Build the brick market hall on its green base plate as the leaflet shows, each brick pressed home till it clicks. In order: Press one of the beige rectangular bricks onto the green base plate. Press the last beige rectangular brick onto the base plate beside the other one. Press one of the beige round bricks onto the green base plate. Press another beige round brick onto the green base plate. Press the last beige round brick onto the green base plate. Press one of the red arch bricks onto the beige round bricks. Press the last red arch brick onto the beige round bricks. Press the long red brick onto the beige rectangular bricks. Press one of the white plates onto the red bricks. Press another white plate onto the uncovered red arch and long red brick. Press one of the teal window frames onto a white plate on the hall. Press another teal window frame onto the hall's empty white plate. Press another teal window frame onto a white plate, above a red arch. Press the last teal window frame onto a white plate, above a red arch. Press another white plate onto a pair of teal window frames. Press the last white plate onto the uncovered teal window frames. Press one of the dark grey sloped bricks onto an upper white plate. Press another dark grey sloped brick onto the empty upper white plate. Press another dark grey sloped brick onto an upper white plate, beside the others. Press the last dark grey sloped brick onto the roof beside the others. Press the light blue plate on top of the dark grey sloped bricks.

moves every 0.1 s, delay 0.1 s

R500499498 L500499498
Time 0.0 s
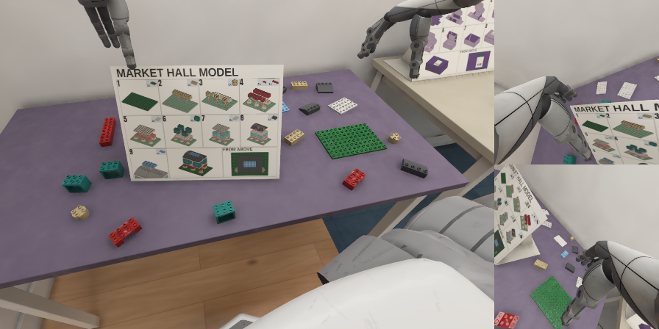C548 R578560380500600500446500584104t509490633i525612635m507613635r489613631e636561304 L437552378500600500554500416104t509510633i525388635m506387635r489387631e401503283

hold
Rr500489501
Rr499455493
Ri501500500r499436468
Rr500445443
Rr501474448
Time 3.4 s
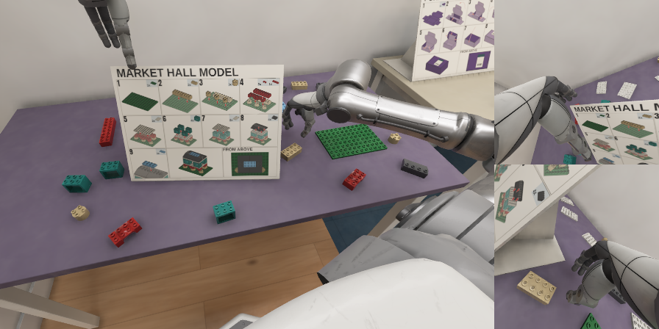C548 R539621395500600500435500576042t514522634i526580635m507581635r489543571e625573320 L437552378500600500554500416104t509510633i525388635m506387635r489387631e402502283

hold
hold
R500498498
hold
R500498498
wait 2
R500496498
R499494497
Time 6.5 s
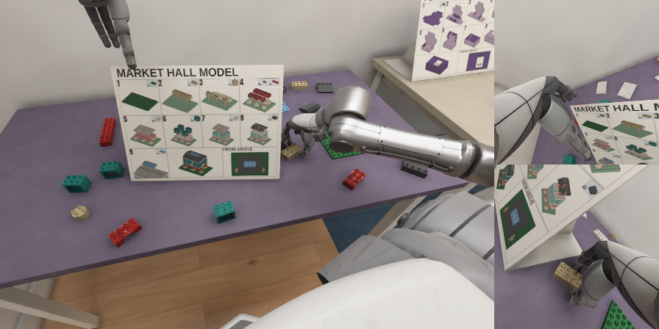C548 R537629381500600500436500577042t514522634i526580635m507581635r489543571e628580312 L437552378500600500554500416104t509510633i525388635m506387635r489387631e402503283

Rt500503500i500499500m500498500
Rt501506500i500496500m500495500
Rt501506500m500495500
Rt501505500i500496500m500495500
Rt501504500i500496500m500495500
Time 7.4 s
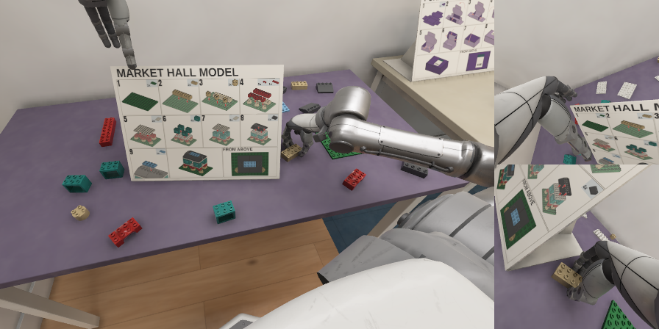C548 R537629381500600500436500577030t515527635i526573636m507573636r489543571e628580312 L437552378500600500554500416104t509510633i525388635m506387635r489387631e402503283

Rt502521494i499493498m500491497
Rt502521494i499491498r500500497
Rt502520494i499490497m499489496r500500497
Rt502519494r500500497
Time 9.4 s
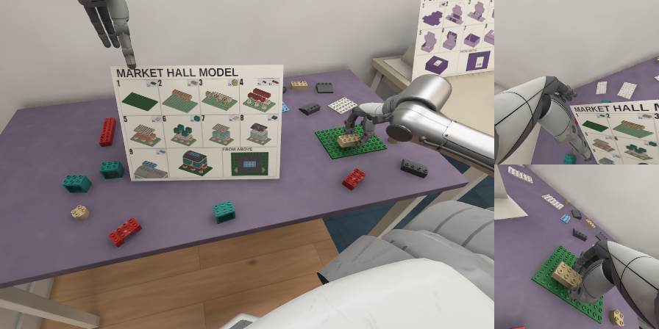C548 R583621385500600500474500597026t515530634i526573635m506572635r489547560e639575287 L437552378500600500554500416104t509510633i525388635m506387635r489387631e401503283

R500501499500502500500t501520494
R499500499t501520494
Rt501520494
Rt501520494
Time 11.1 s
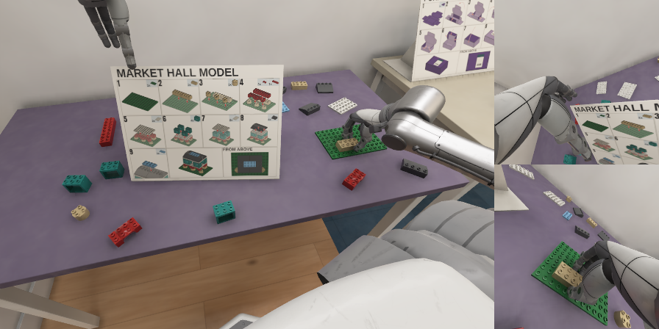C548 R583626386501600502472498596026t515530634i526573635m506572635r489547560e638578286 L437552378500600500554500416104t509510633i525388635m506387635r489387631e402503283

Rt500520494
Rt500520494
Rt500520494
Rt500520494
Rt500520494
Rt500520494
Rt500515496i499493498m500492497
Rt500505499i500498499m500497499
Rt500499500i500501500m500501500
hold
Ri500501500m500501500
Rt500499500i500501500m500501500
Rt500497500i500503500m500503500
Rt499493500i500506500m500507500r500499503
Rt499492500m500506500r500499506
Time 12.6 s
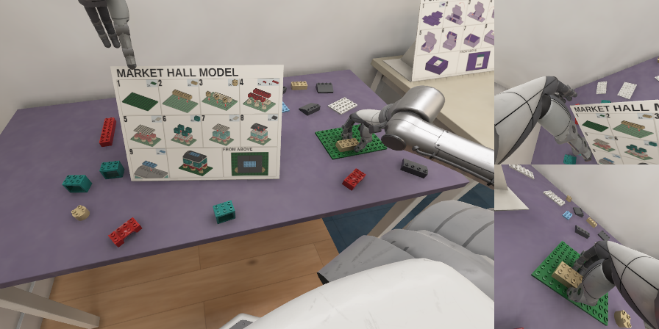C548 R583627386501600502472499596032t515528634i526576635m507575635r489547560e638578286 L437552378500600500554500416104t509510633i525388635m506387635r489387631e402503283

Rt499492500i500503500
R500498499t499497500i500500501m500503500r500499506
R499493499t500501500i500499500r500498505
R499488499i500499500m500501500r500498504
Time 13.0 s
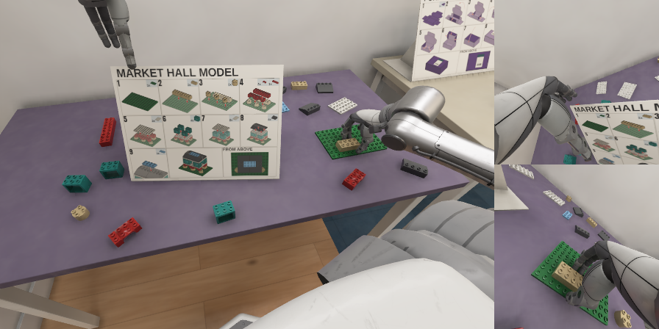C548 R583626386501600502472499596045t514520634i526580636m507581635r489545568e638578286 L437552378500600500554500416104t509510633i525388635m506387635r489387631e402503283

R499482498m500499500r500499503
R500480496498500500500
R498484489494500499500
R496490483491500498500m500499500
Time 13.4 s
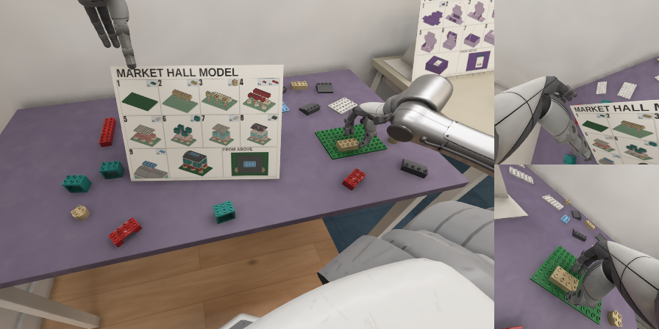C548 R582620385501600500472501596042t514522634i526580635m507580635r489544571e639575287 L437552378500600500554500416104t509510633i525388635m506387635r489387631e401503283

R496494483491500497500
R497497486492500498500
R497500492
R499504496
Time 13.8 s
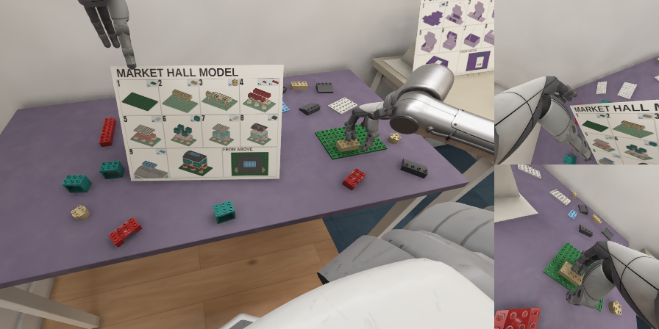C548 R581618378504599488473513595041t514522634i526580635m507580635r489544571e640568289 L437552378500600500554500416104t509510633i525388635m506387635r489387631e402503283

R500508498
R500510499
R500510499
R500511498499500500500
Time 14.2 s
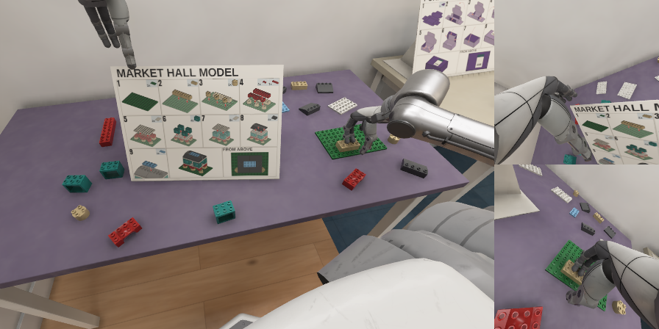C548 R581621378504599488473513595040t514522634i526579635m507577634r489544571e640569289 L437552378500600500554500416104t509510633i525388635m506387635r489387631e402503283

R500512498m500504502
R501512498i500503501m500506503
Ri500505501m501507504
Ri501506502m501509505
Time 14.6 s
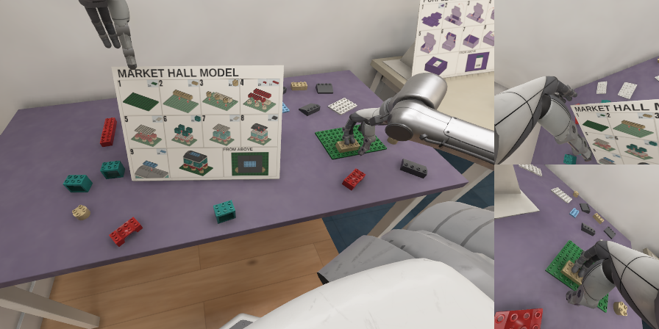C548 R581622379503599489472511595037t514522634i525575634m506574632r489544571e640570290 L437552378500600500554500416104t509510633i525388635m506387635r489387631e402503284

Ri501507502m501510505
Ri501508502m501511505
R501512497i501509502m501513506
Ri501510502m501514506
Ri501511502m501515506
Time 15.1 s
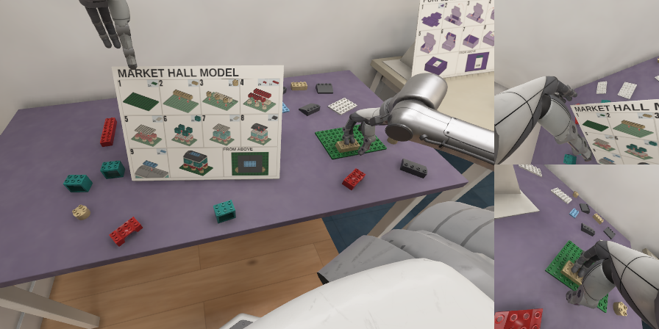C548 R581622379503599490472511596037t514522634i525576635m507575633r489544571e640570290 L437552378500600500554500416104t509510633i525388635m506387635r489387631e402503284

Rm501515506
Ri501509501m501515506
R501513497i501509501m501516507
R501514497m501516507
R501516497i501510500m501517507
R501517497m501518507
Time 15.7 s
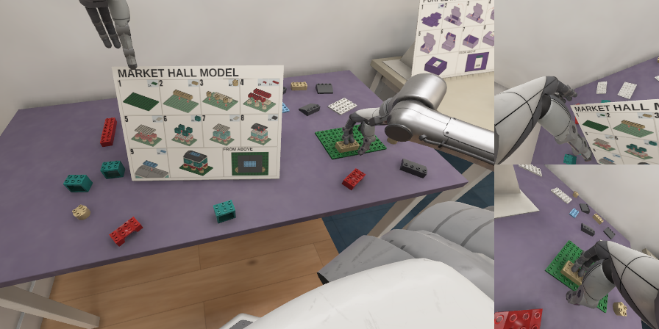C548 R581622379504599490472510596039t514522634i526578636m507576633r489544571e640571290 L437552378500600500554500416104t509510633i525388635m506387635r489387631e402503285

R502517496496500500500
Ri501511501
Rm502519507
Rm502520507
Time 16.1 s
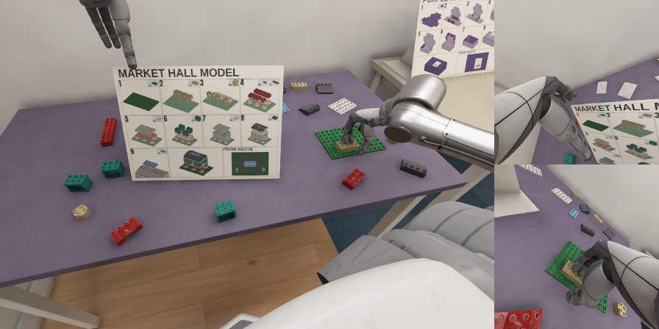C548 R581622380504600491472510596039t514522634i526579635m507576633r489544571e640571290 L437552379500600500554500416104t509510633i525388635m506387635r489387631e402503285

Ri501511501
hold
Rm502521507
Ri501511501
Ri501512501
R502515496
R502513495m502522506
R502509494
R502505492
R502499492i500507500
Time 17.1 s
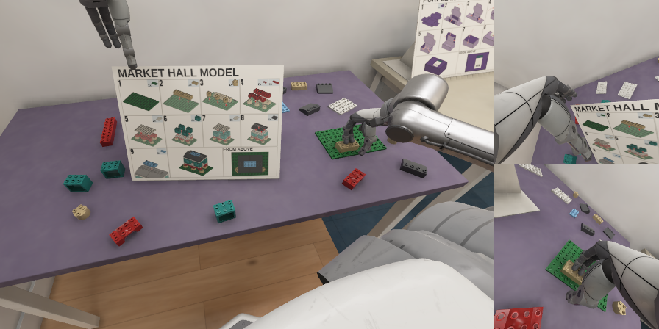C548 R581622378504599490472510596043t514522634i526583636m507580634r489544571e640570289 L437552378500600500554500416104t509510633i525388635m506387635r489387631e402503284

R502492493i500503500e502489500
R501485495i499494500m500512503
R500478497i500491499m499495499
R499480497i500491499m499485497
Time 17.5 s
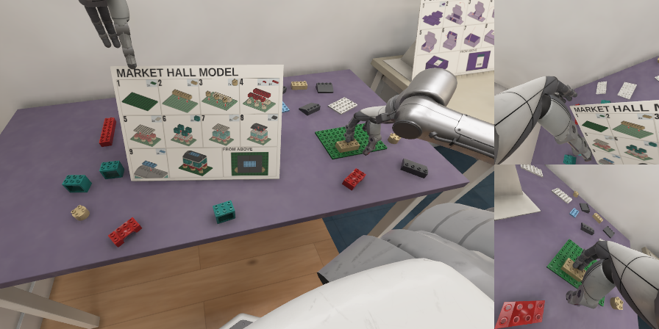C548 R582618375504599488473513595055t514522634i526589636m508597639r489544571e641567286 L437552378500600500554500416104t509510633i525388635m506387635r489387631e402503283

R500486497m499485496
R500493499m499490497
hold
hold
